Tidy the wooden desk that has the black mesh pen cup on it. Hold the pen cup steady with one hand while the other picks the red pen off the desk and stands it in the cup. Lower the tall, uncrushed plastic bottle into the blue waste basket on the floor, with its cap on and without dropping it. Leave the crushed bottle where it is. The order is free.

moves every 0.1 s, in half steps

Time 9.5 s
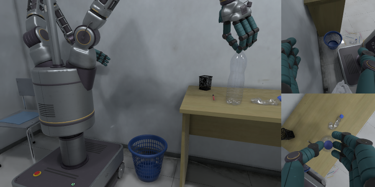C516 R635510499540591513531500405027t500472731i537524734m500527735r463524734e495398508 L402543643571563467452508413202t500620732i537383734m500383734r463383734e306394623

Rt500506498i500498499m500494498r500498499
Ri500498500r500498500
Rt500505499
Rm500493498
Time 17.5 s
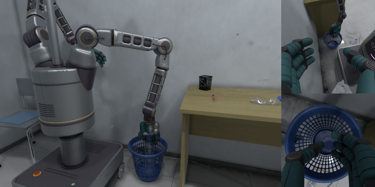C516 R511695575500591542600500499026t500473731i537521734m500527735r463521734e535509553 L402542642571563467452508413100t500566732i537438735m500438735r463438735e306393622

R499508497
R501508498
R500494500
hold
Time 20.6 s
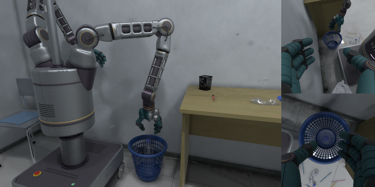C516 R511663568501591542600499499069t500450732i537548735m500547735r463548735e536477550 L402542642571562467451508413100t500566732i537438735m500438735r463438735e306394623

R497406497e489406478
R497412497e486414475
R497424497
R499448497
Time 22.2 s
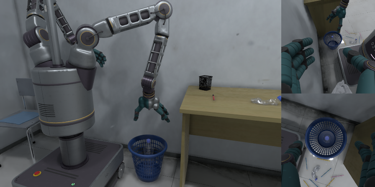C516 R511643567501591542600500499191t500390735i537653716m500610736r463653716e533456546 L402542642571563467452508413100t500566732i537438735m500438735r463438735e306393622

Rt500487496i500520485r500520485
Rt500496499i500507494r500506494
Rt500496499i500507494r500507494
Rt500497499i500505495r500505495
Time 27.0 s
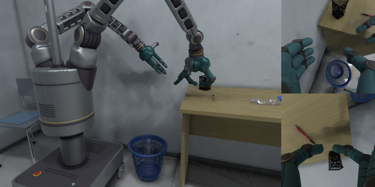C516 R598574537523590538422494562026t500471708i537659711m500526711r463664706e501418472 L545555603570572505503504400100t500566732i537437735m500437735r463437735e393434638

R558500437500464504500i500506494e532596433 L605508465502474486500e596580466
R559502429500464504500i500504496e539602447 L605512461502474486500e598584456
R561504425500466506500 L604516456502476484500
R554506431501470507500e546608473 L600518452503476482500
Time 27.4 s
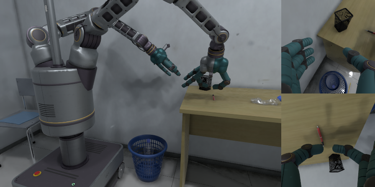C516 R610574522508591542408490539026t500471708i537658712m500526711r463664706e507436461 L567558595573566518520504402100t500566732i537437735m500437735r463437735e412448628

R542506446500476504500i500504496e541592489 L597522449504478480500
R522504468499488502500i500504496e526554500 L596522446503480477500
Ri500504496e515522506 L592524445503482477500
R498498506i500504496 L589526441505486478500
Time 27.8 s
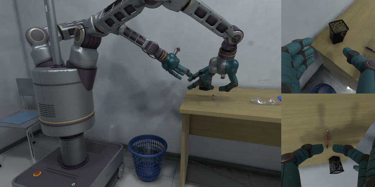C516 R614575516502590543406488531026t500471708i537655714m500526711r463664706e512448459 L588563585576558529534502406100t500566732i537437735m500437735r463437735e430463611

R496498505i500504496 L586530438505488478500
Ri500504496 L574526446504490480500
Ri500506495 L557522456505494483500
L531508476503498486500
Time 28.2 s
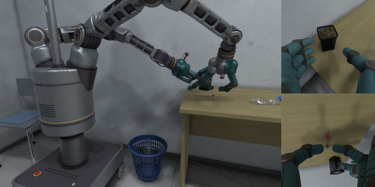C516 R615575516503591542406488531026t500471708i537653716m500526711r463664706e512447459 L603569575580549536541501409100t500566732i537437735m500437735r463437735e441478591

L508500490501500492500
Ri500506494
Ri500506494
Ri500506494 L499498502
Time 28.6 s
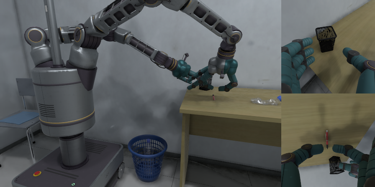C516 R614575516503591542406488531026t500471708i537655715m500526711r463664706e512447459 L603569574581547536541500409100t500566732i537437735m500437735r463437735e441480589

R498500499i500504497 L510500506500502500500
R496506500 L520502515500504500500
R496510500i500504496 L530504523501506498500
R496514500i500506494 L533508524501506498500
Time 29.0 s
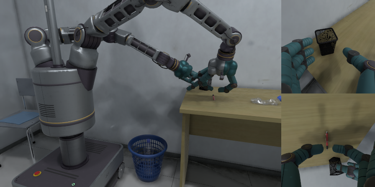C516 R614577517503591542406488531026t500471708i537656714m500526711r463664706e512448459 L608570578582547534538500408100t500566732i537437735m500437735r463437735e442483588

R496514500i500506494 L535510525499506497500
R496514500i500507494 L532508522
R496512500500502500500 L528510520501504498500
R496512500 L527508518501504498500
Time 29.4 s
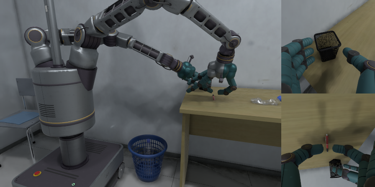C516 R614581517503591542406488532026t500471708i537658712m500526711r463664706e513450459 L616573582583547531535500406100t500566732i537437735m500437735r463437735e443490585

R496512500i500506494 L524508516
R496510500i500506494 L519504512t500498500i500502500m500502500r500502500
R496508498i500506494 L508502506500502500500t500492500i500508500m500508500r500508500
R496508498i500506494 L501496503t500488500i500512500m500512500r500512500
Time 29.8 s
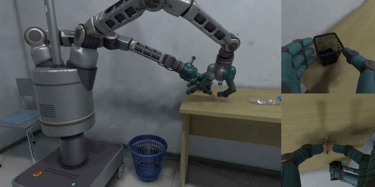C516 R613584517503591542406488532026t500471708i537658712m500526711r463664706e513452458 L620575585583547530534500406093t500562732i537441735m500441735r463441735e444495581

R498510499 Lt500488500i500512500m500512500r500512500
R498510499 L496496498501500498500t500488500i500512500m500512500r500512500
R498508499i500507494 Lt500501500i500506500m500512500r500512500
R497504501i500507494 Lt500499500i500499500m500499500r500499500
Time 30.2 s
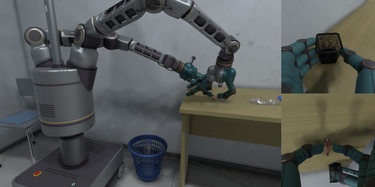C516 R614587517503591542406488532026t500471708i537659712m500526711r463664706e514454458 L620575585583547530534500406072t500555732i537451735m500454735r463456735e444495581

R497500501 Lt500499499i500499499
R496498498i500504496 Lt500492499i500502500m500498500r500498500
Ri500502498 Lt500493499m500502499
Ri500502498 Li500504500
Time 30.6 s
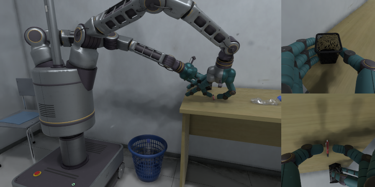C516 R613588517503591542406488532026t500471708i537661709m500526711r463664706e514454458 L620575585583547530534500406071t500551732i537450735m500452734r463453735e444495581

Ri500504496 Li500505499
Lt500497500
Lm500502500
hold
L494494498
R496494498 L492492499
hold
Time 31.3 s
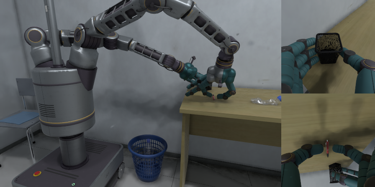C516 R613588517503591542406488532026t500471708i537661710m500526711r463664706e514454458 L619575585583547530534500406071t500552732i537451735m500452734r463454735e444495582

hold
hold
hold
R498498499
R498502499
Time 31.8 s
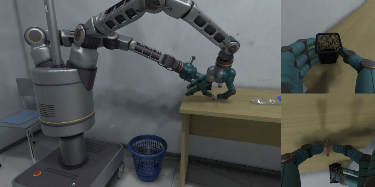C516 R613588517503591542406488532026t500471708i537661710m500526711r463664706e514454458 L619574585583547530534500406071t500552732i537451735m500452734r463454735e444495582

R498506499
R498508499
R498508499
R498506499
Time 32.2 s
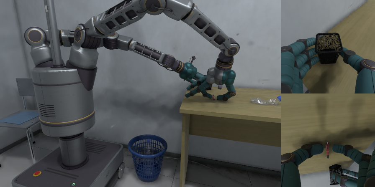C516 R613590517503591542406488532026t500471708i537661710m500526711r463664706e515455458 L619574585583547530534500406071t500552732i537451735m500452734r463454735e444495582

R498506499
R498506499
R498508499
R496496498
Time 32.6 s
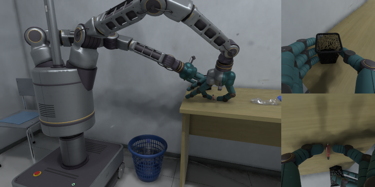C516 R614592517503591542406488532025t500472707i537661710m500526711r463664706e515457458 L619574585583547530534500406071t500552732i537451735m500452734r463454735e444495582

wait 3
Rt500500501
hold
Rt500502501i500503497m500497500
Rt500505500m500495500
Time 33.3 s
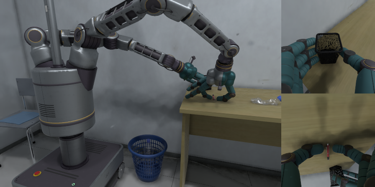C516 R613591517503591542406488532025t500472708i537661710m500525711r463664706e515456458 L619574585583547530534500406071t500552732i537451735m500452734r463454735e444495582

Rm500495500
Rt500504500m500495500
Rt500503500m500495500
Rt500503500m500495500
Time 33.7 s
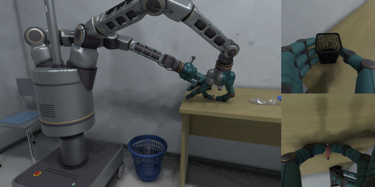C516 R613592517503591542406488532014t500477708i537660711m500519711r463664706e515456458 L619574585583547530534500406071t500552732i537451735m500452734r463454735e444495582

Rt500504500m500495500
Rt500504500m500495500
Rt500504500m500495500
Rt500504500m500495500
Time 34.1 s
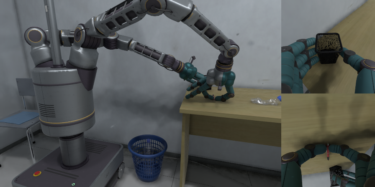C516 R613592517503591542406488532004t500480708i537660711m500513711r463664706e515456458 L619574585583547530534500406071t500552732i537451735m500452734r463454735e444495582

Rt500504500m500496500
Rt500500499m500498499
R498498499t500502498i500502498m500495496r500495505
Rt500503497i500496503m500491494r500490508
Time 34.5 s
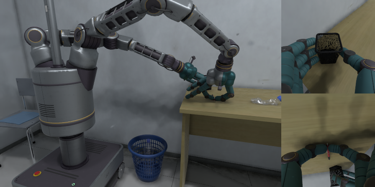C516 R613592517503591542406488532002t500482708i537659711m500512711r463664707e515456458 L619574585583547530534500406071t500552732i537451735m500452734r463454735e444495582

R498500499t500505497i500491507r500490508
Ri500490508m500490495r500490508
Ri500493505r500490507
Ri500495503r500490507
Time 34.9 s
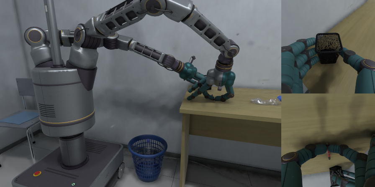C516 R613592517503591542406488532002t500482707i537648720m500512711r463651717e515457458 L619574585583547530534500406071t500552732i537451735m500452734r463454735e444495582

Ri500495503r500489507
Rr500489507
Ri500498501r500489506
Rr500489506
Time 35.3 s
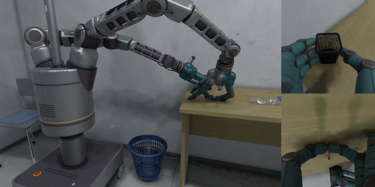C516 R613592517501591542406486532001t500482708i537643724m500512711r463638726e516457459 L619574585583547530534500406071t500552732i537451735m500452734r463454735e444495582

Rr500489506
Rr500490505
R500492500499500497500
R500482500
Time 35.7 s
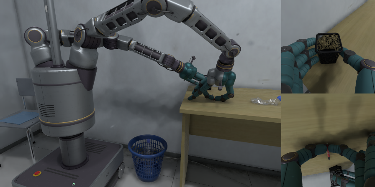C516 R613591517500591542406485532001t500482708i537640725m500512711r463626732e516457459 L619574585583547530534500406071t500552732i537451735m500452734r463454735e444495582

R500470500501500498500
R496460498
R498438495503502508500
R500418494507506516500
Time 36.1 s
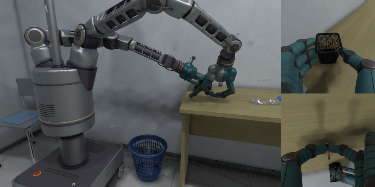C516 R613584517499590543407484533001t500482708i537635728m500512711r463625732e515453460 L619574585583547530534500406071t500552732i537451735m500452734r463454735e444495582

R506412492509512525500
R506420490511516531500
R508432490512520533500
R507444492511522532500
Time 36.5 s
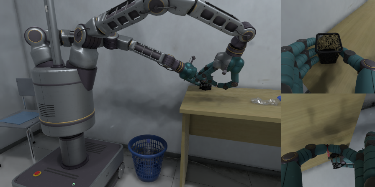C516 R615568515487586550416464541001t500482708i537635728m500512711r463625732e519456464 L619574585583547530534500406071t500552732i537451735m500452734r463454735e444495582

R505452498509524530500
R504458502506526528500
R501462503506526528500
R503462508506526528500
